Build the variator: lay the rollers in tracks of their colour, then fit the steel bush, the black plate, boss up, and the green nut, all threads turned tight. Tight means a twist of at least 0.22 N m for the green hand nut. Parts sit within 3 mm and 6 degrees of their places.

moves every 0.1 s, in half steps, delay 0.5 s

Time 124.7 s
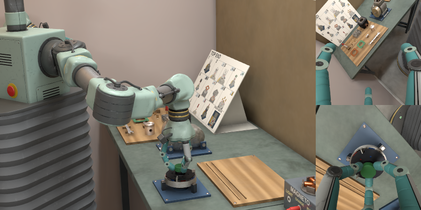C516 R511650595500600501463499593026t500479646i519509645m483512646e470584538 L398592756573566484479499402142t500582647i571459647m429459647e309606761

R496496499500590500500
R496496499500576500500i473495486m513476488
R494496500500558500500
R496496501500496500500i471498486m511474488
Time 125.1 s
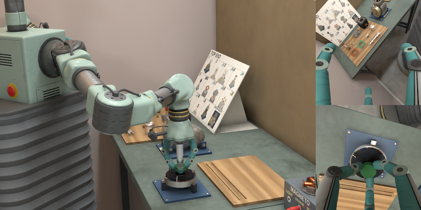C516 R512650595500600500510499599026t500479646i521507646m485513645e469589539 L399592756573566484479499402142t500582647i571459647m429459647e309606761

Rt501518491i470499486m515483488
hold
R499496502
Ri470498486m517487489
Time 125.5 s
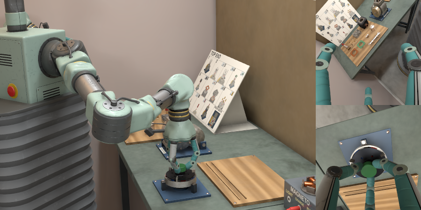C516 R512650595501600500552500585026t500479646i523505646m484511646e468595540 L399592756573566484479500402142t500582647i571459647m429459647e309606761

R498498501
hold
Rt501517492m518488489
R498496501
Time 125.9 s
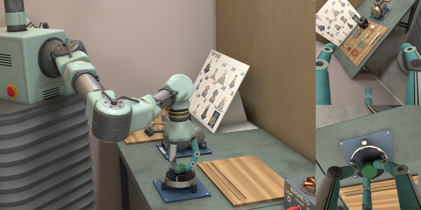C516 R512650595500600500547500588025t500480646i522507646m482506645e468594540 L398592756573566484479500402142t500582647i571459647m429459647e309606761

Rt501516492i471496486m518489489
R499496502500494500500t500508497i487496495m509494496
R499496502500482500500t500499500i500499500m500499500
R499496504500472500500t500498500i501501500m499500500
R499496502500466500500t500497500i502502500m498501500
R499490502502470499500t500497500i502503500m497502500
R498482501t500493500i505505500m493507500
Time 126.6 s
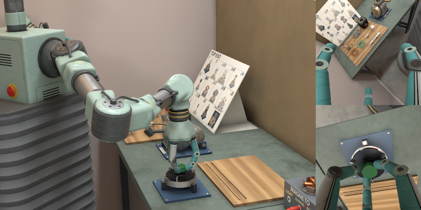C516 R512650594500600500547500589025t500481646i522508646m482507646e468594539 L398592756573566484479500402142t500582647i571459647m429459647e309606761

R498466499t500492500i503505500m494507500
R498448499500496500500i501505500m495506500
R501422498499496496500t500497500m498504500e510470499
R505398496496496493500e514460498
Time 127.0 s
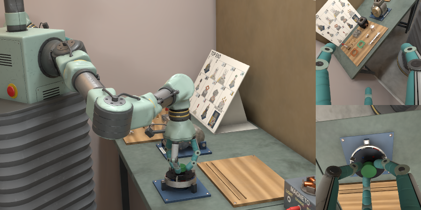C516 R512650595500600500534500594031t500477646i524508646m479507646e469592539 L398592756573566484479499402142t500582647i571459647m429459647e309606761

R519394495493492483500
R536410488490488474500
R546438485489486468500
R543466484486486466500
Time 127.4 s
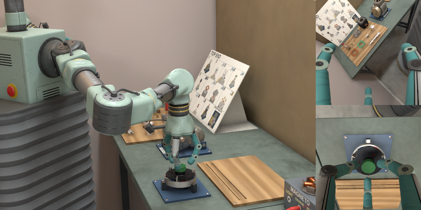C516 R512645595500600501528499596045t500469646i527514646m473513646e469589539 L398592756573566484479500402142t500582647i571459647m429459647e309606761

R532484487489490474500
R519494493493494483500
R507496496
hold
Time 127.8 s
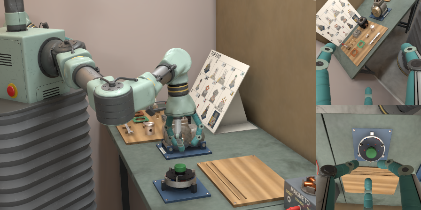C516 R516630594510600497524500597046t500468646i527515646m473515646e471583538 L398592756573566484479500402142t500582647i571459647m429459647e309606761

hold
hold
hold
hold
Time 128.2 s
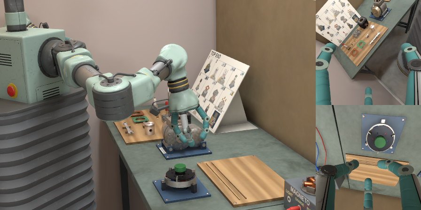C516 R521627592523597493519503598046t500468646i527515646m473515646e470580538 L398592756573566484479500402142t500582647i571459647m429459647e309606761

hold
hold
hold
hold
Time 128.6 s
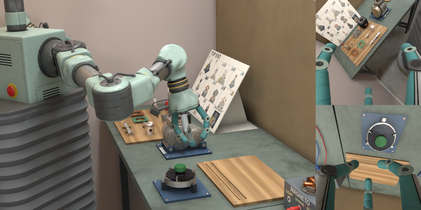C516 R521627592524597493519503598046t500468646i527515646m473515646e470580538 L398592756573566484479499402142t500582647i571459647m429459647e309606761

hold
hold
hold
hold
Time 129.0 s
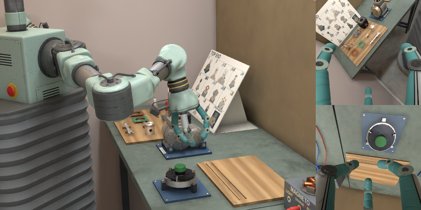C516 R521627592524597493519503598046t500468646i527515646m473515646e470581538 L398592756573566484479500402142t500582647i571459647m429459647e309606761

done
